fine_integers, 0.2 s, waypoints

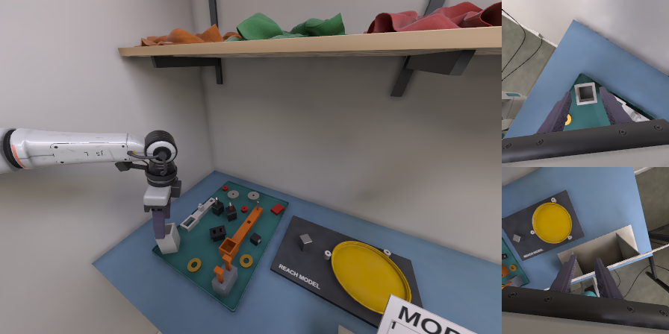R 334 -299 323, 0 0 -100, -65 -76 0, 40. L 384 384 116, -11 21 -97, 87 50 1, 62. Base. Camera 155 28 531, 80 27 -54, 32 -95 0
33397,-29859,32343,29460,-10780,-31,4031,38419,38427,11641,-14703,-25323,-1867,6163,0,0,0

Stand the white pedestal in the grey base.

33420,-29855,32334,29450,-10785,-37,4032,38429,38431,9841,-14690,-25271,-1768,6163,-9,0,-1
